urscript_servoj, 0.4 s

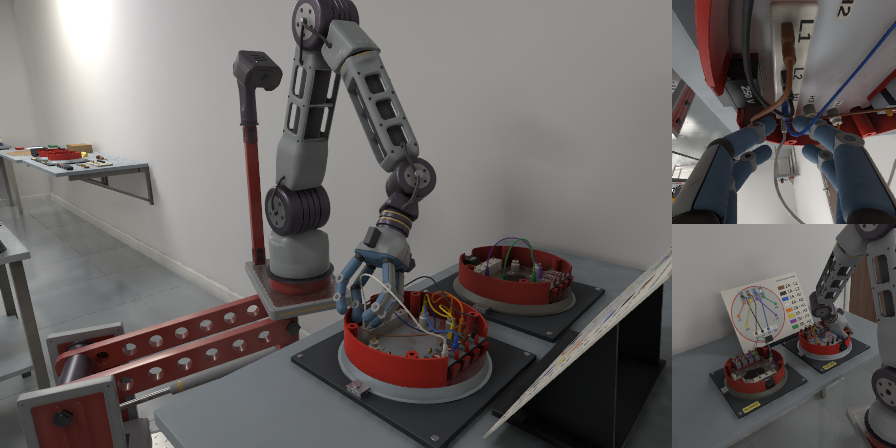R joints 71 12 135 -66 44 49, 294 -430 73, -55 -34 -76, 43 -90 9, 17, tips 18 -16 148, 18 18 146, -18 29 147, -18 -23 146. Torso joints 285. Base. Camera 23 -1037 414, 34 90 -27, 93 -36 -2
servoj([1.2441, 0.2142, 2.3646, -1.1480, 0.7638, 0.8612])
rq_move(220)
set_thumb([0.018, -0.016, 0.148])
set_index([0.018, 0.018, 0.146])
set_middle([-0.018, 0.029, 0.147])
set_ring([-0.018, -0.023, 0.146])
set_torso([0.285])
set_base([0.000, 0.000, 0.0000])

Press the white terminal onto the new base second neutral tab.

servoj([1.2293, 0.1668, 2.3165, -1.0183, 0.8222, 0.7184])
rq_move(219)
set_thumb([0.018, -0.017, 0.148])
set_ring([-0.018, -0.022, 0.146])
